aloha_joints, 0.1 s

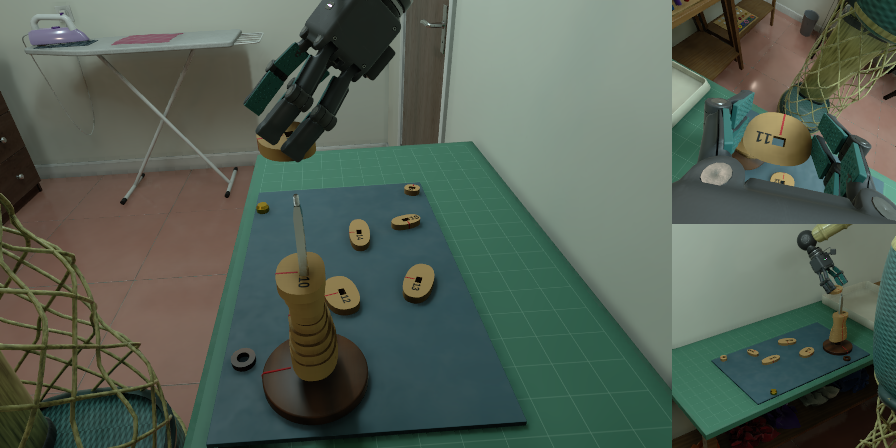R joints 114 31 46 97 137 95 33, 623 -194 344, -69 -15 -70, -21 98 0, 79. Torso joints 818. Camera 653 -638 498, 5 84 -54, 99 -9 -5
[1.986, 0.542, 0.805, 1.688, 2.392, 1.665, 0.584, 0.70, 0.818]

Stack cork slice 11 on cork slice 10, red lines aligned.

[1.980, 0.643, 0.801, 1.677, 2.422, 1.653, 0.674, 0.66, 0.818]
